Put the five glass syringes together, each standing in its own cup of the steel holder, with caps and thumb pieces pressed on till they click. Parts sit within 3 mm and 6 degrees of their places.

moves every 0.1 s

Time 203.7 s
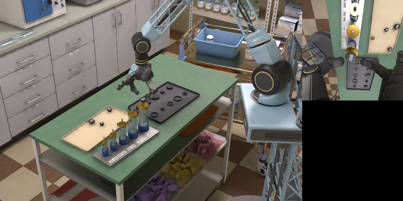C532 R487763694500600500421500561041t500466658i530624657m500530660r470624657e572616703

R462504510500479500500m500499499e478524522
R451519513500477499500t500504499i500498502m500497498r500499501e467537528
R451522513500477500500t500502500i500501500m500500499r500501499
R452522512500477501500t500501499i500500501m500498500r500499500
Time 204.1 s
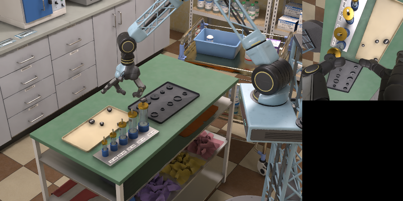C532 R469768699501600500405501533035t500469658i530624657m500527659r470624658e560629712

R451523512500477501500t500501500i500501499m500501501r500501499
R451524513501477501500
R452523512501477501500i500501499e468546513
R452522511500477501500
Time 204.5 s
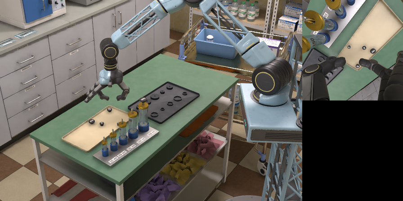C532 R451776704501600500400501503035t500469658i530625657m500528660r470625656e546648719

R451524513500477501500
R453527511501476501500
R457531509501475501500
R465539508501474502500e475552500
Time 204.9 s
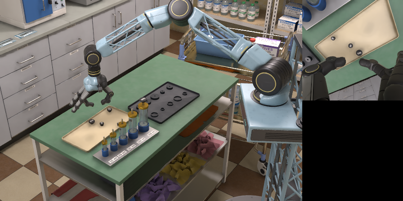C532 R428789709501600499407501463035t500469658i530625657m500528660r470625656e532671720

R474545507500475502500
R485542504500478501500
R493534501501484501500
R498519500501491502500
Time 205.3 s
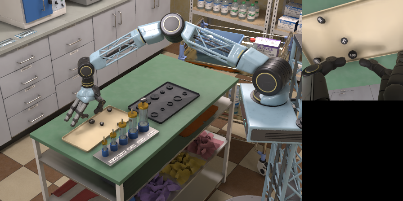C532 R421805712501600499422501437035t500470658i530625657m500528660r470625656e525689720

hold
R500499500
hold
R500502500
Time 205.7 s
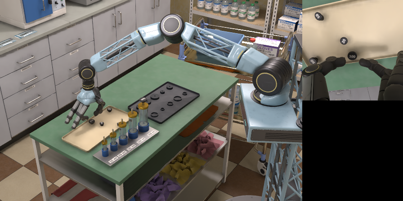C532 R421808712500600500425500434035t500470658i530625657m500528660r470625656e525689720

R500507500
R499513500
R499516500
R500514500
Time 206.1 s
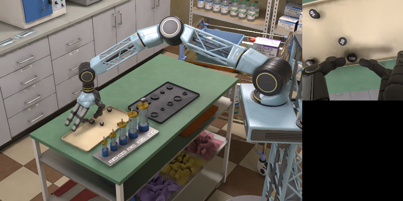C532 R420812712500600500425500434035t500470658i530625657m500528660r470625656e524692720

R501508500
hold
R500500500
hold
Rt500502500m500498500
Rt500505500m500495500
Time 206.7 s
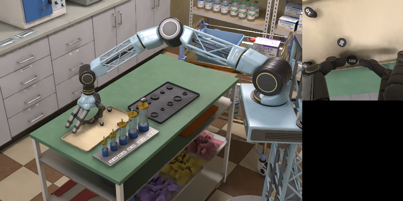C532 R420815712500600500425500434034t500470658i530625657m500527660r470625656e524693720

hold
Rt500504500m500495500
Rt500503500m500495500
Rt500498500m500499500
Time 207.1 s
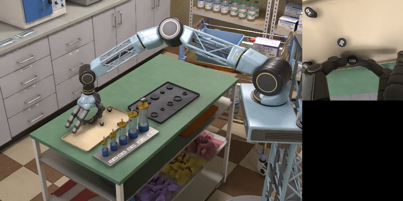C532 R420814712500600500425500434025t500474659i530625657m500522660r470625656e524693720

Rt500500498i500498502m500497498r500498502
Rt500503498i500493506m500494497r500493506
Rm500495498
R500498500i500493506m500494498r500493506
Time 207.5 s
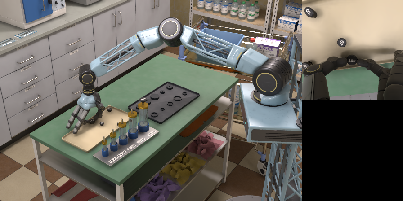C532 R421814712500600500425500434025t500473658i530619662m500522660r470619662e524693720

R500494500t500504498i500493505r500493506
R501481499500503500500t500505498i500493505m500492497r500493505e503489502
R503467498500506500500t500506498r500496503e507479503
R509456495500510500500i500493505m500491496r500497502e511466502
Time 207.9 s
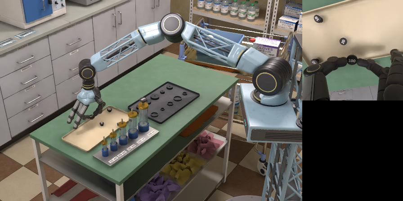C532 R421804711499600500421499438025t500473658i530612667m500521660r470613667e526688720

R517453491500514499500t500507497i500492505m500490496r500495503e517457502
R527457486500515499500i500493505m500489495
R535464481500514499500t500508497i500495503m500488495r500494504
R539469478500513499500i500495502r500493504
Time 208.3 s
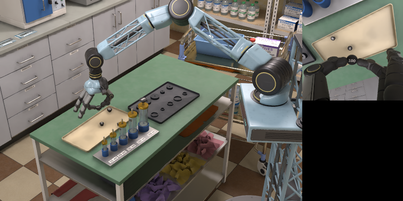C532 R432789706500600501411500454025t500473658i530605672m500521660r470607670e534668721

R541471477499513500500i500498501r500493504
R542472477499514500500t500508496i500497501e528455496
R542471478499514499500i500495502r500496502e527458494
R541472477499513498500e527460490
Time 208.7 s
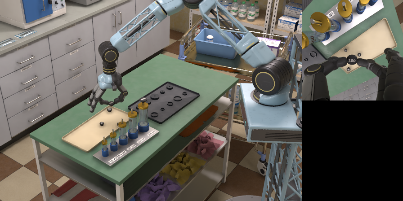C532 R451775695499600501403499476025t500474659i530598675m500521660r470600674e546647718

R541472476499513499500i500495502r500497501e528460487
R541472477499513499500e530461485
R541473478499513499500r500497501e529463483
R537480479500513499500r500497501e525470483
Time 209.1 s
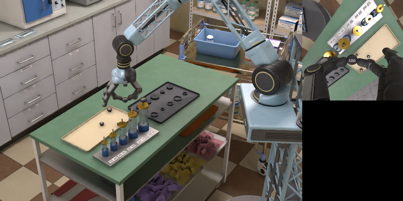C532 R469763685499600500400499495025t500474659i530595676m500521660r470597675e559629711

R531489482500513499500
R518501489499509499500
R506509496499504499500
R500509500
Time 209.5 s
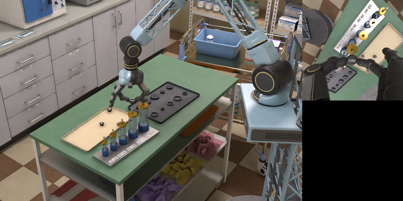C532 R476764681500600500400500506025t500474659i530595676m500521660r470595676e564623707

hold
hold
hold
hold
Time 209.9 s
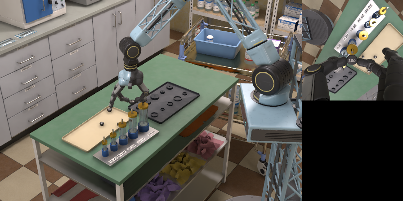C532 R475764681500600500400500506025t500474659i530595676m500521660r470595676e563624707

R500509497t500511494i500502499m500483491r500502499
R500518493t500515492m500477487
R499518494i500501500r500501500
R499513498t500516492i500499500m500476487r500499501
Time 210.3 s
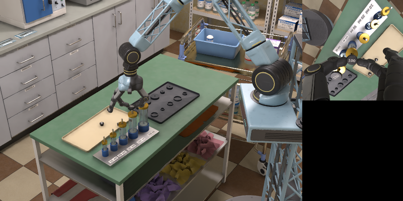C532 R475771679500600500400500506024t500474659i530596675m500521660r470597675e559626707

R500510501t500516491
R500512500i500499501
R500515499
R500518499
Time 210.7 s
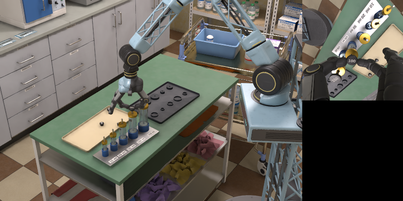C532 R475773679500600500400500506025t500473657i530596676m500522659r470595676e558628706

R500518500
hold
hold
R501506501t500515496m500478492r500499500
R501498501t500514497i500499500m500481494e503500503
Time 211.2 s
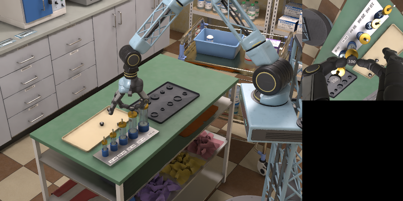C532 R475773679500600500400500506026t500473657i530595677m500522658r470595676e558628706

R500491500t500512497m500483494e505497503
R500486500m500484493
R500488499t500510495m500485492
Rm500485493
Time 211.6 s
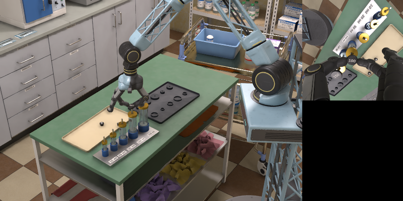C532 R475769679500600500400500506024t500474659i530594677m500521661r470594676e560626707

Rt500509495m500486493
hold
hold
R500506500t500506497m500490495
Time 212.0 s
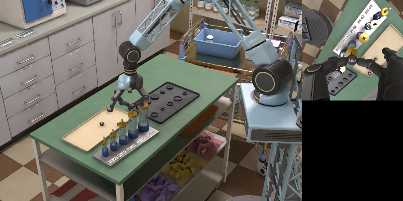C532 R475769679500600500400500506024t500474659i530594677m500521661r470594676e560626707

R500511501t500502499m500496499
R500509500t500499500m500501500
hold
Rt500498500m500502500
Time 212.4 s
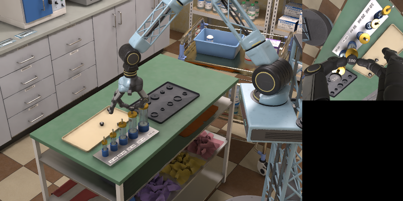C532 R475772679500600500400500506025t500474659i530594677m500522661r470594676e558627707

Rm500502500
Rt500496500m500504500
Rt500494500i500510495m500507500r500510495
Rt500494500i500517491m500507500r500519489
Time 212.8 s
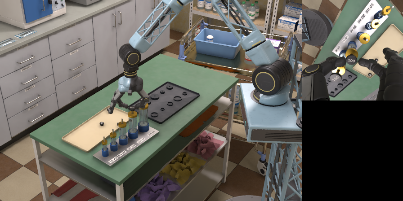C532 R475772679500600500400500506035t500469658i530599674m500527661r470599674e558627707

Rt500497499i500520488r500520489
Ri500516489m500502499r500519487
Ri500514489r500512491
Ri500510492r500508493
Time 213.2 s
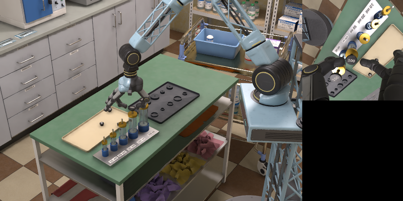C532 R475772679500600500400500506040t500467657i530619661m500530660r470620660e558627707

Rr500505496
R500497501t500503500i500504497m500498500r500503497
R500483501t500505500m500495500
R498472504500499500500t500502500i500500501m500497499r500500501
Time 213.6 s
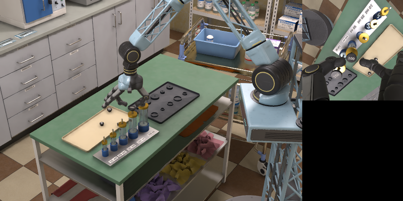C532 R475769679500600500400500506036t500469657i530625657m500529660r470624657e560626706

R490483518500497500500i500499500m500499500r500501499
R481505534500496500500r500501500e494517522
R477520542500496499500t500501499i500499501m500496499r500499502
R477523543500496500500t500501500i500503497m500499500r500500501
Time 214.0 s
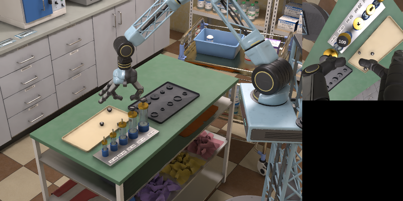C532 R468768691500600500400500501034t500470657i530620661m500527660r470625656e559630713

R478522540500495500500m500499500
R477523541500495500500t500504500i500501499m500496499r500498501
R476524543500496501500t500500501i500504496m500500501r500501499e487532522
R477524542501496501500t500503499i500503497m500496499r500499501e488533521
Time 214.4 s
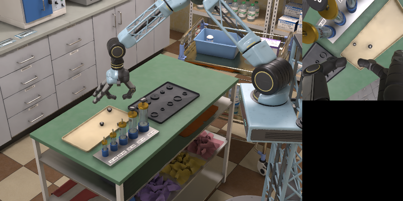C532 R457779712501600499400501493029t500472658i530620661m500524659r470624658e553644723

R478523541501496501500t500500501i500505496m500502501r500502499
R477523540500496501500
R477523541500496501500
R478525540501496501500i500504496
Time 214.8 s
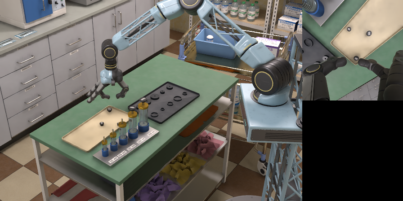C532 R448789730501600499401500487030t500472658i530622659m500525660r470623658e547659731

R481532534501496501500e486538512
R484538526501495501500i500503497r500502498e487539511
R490537516501496501500t500500499i500504496e489532507
R495530507501497501500
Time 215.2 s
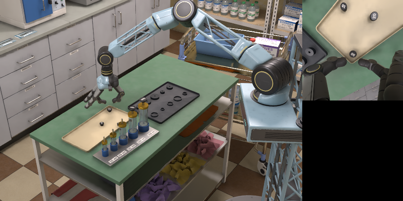C532 R442803739501600499402501482030t500472658i530622660m500525660r470623658e542676735

R498517501
hold
R501500500
hold
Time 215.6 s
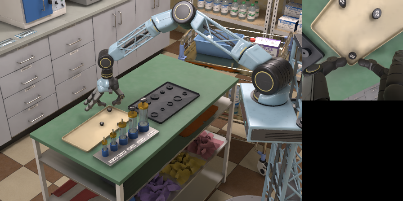C532 R442808740500600500402500480030t500472658i530622660m500525660r470623659e540678736

hold
hold
R500507500
R499514500
R499516500
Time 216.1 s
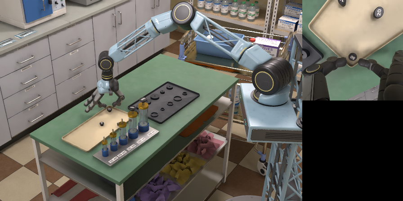C532 R442810740500600500402500480030t500472658i530622660m500525660r470623659e540680735

R499513500
R500507499
R500503499
hold
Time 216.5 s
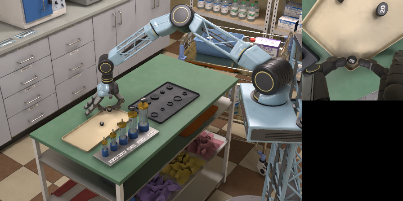C532 R442814740500600500402500480030t500472658i530622660m500525660r470623659e539682735

hold
Rt500502500i500503497m500498500r500502498
Rt500505500m500495500
hold
Rt500504500m500495500
Rt500503500m500495500
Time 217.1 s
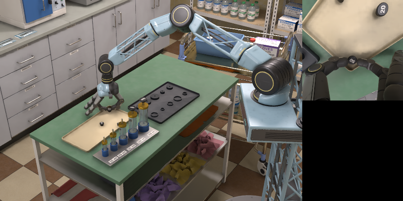C532 R442814740500600500402500480021t500476658i530621660m500521660r470622659e539682735

Rt500503500m500495500
Rt500500499i500503497m500497499r500502498
Rt500503497i500499500m500494496r500498501
R500500500t500505496i500495504m500490494r500494505
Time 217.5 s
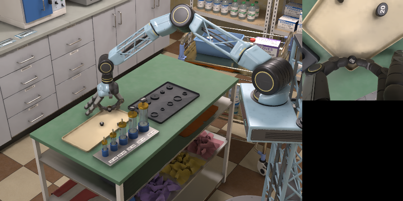C532 R442814740500600500402500480020t500476658i530619662m500519660r470621661e539682735

R500498500i500494505m500491495r500492506
R500493500t500508497i500495504m500490496r500494505
R501480499500503500500i500496503r500496503
R501467497500506500500r500498501e508478498
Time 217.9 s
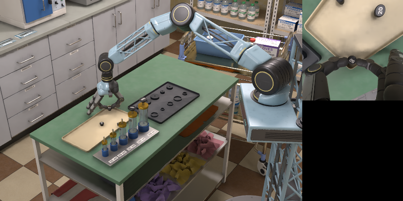C532 R442811740500600500402500482020t500476658i530612668m500519660r470610669e539679735

R504457488500510500500i500497502m500489495r500498501e509469494
R507454479500514500500e510461489
R511459467500515500500r500496502
R513467459500514499500i500499501r500495503
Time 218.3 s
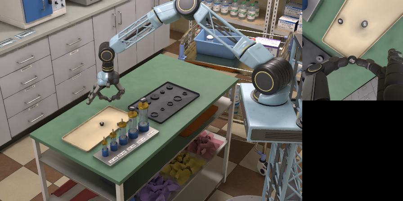C532 R444792731499600500400499500020t500477658i530608670m500519660r470607670e544663730

R514473454499513499500i500498501r500495503
R514475452499513499500i500499500r500495503e507467477
R516476452500514499500e507468476
R516476452500514500500e507469475
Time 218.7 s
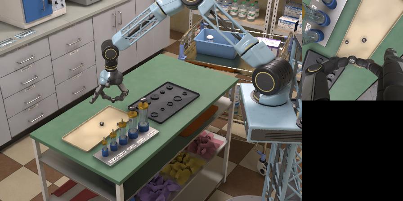C532 R450782713500600500402500518020t500477658i530603673m500519660r470602673e547648720

R515476452499513500500
R515476452499513499500
R515476452499513499500
R515476452500513499500
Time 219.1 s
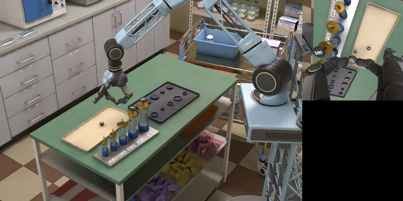C532 R456772693500600500407499538019t500477658i530602674m500519660r470601674e550634707

R515476453500513500500e510476473
R514479454499513500500
R513495461499514499500
R509512471500514499500
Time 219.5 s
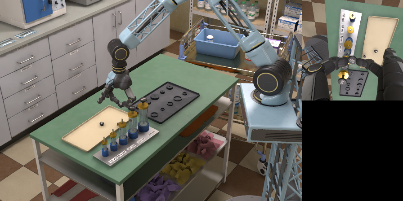C532 R464763671500600500419499558019t500477658i530602674m500519660r470601674e553625695

R504519484500510500500
R502516495499505500500
R501508500
hold
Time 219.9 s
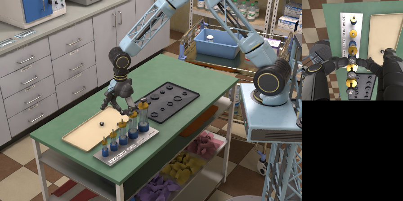C532 R465770666500600500425500566019t500477658i530602674m500519660r470601674e550627692

hold
hold
hold
hold
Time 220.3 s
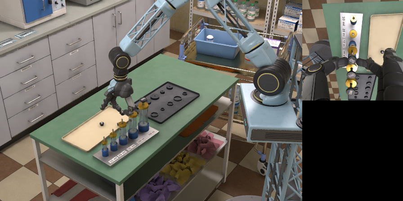C532 R465770666500600500425500566019t500477658i530602674m500519660r470601674e550627692

R498509499t500510494i500507495m500483491r500501499
R497518498t500514492m500478487
R497519498i500507496m500477487r500499500
R499513499t500515492r500497501
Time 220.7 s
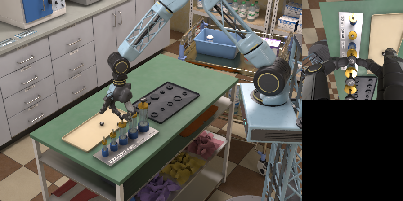C532 R464776666500600500425500566019t500477658i530604673m500519660r470600674e547630692

R500510500r500496502
R500512500i500503498r500496502e494507503
R500514500e494508503
R501518501e492509501
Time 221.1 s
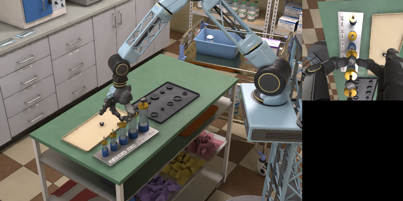C532 R464778666499600500425500566020t500476657i530606672m500520659r470596676e545632693

R501517500e493508500
Re493508501
hold
hold
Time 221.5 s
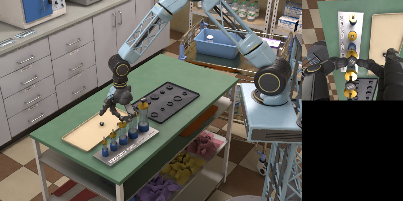C532 R464779666499600500425500566021t500476656i530606672m500520658r470596676e545632693

R500506501t500514495m500477491r500499500
R500498501t500512496m500480492
R500491500t500511496m500482493r500499500
R501485499m500484493
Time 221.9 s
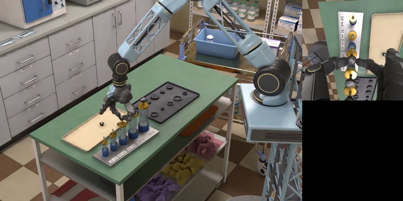C532 R464777666500600500425500566020t500476658i530606672m500519660r470595676e546631693

R501487499t500510495m500485493
Rm500486493
Rt500509495
Rt500509496m500487494
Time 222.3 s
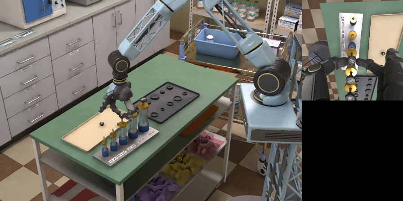C532 R464774666500600500425500566020t500476658i530606672m500519660r470594676e548629692

hold
R500501500t500506497i500502499m500490495
R500506500t500502499i500501500m500496498
R500510500t500499500m500500499
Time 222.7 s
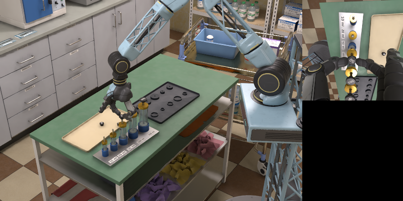C532 R464776666500600500425500566019t500476659i530607671m500519661r470594676e547630692

R500508500i500499501m500501500
Rt500498500
Rt500498500i500503498m500504500r500506497
Rt500495500i500510493m500507500r500516491
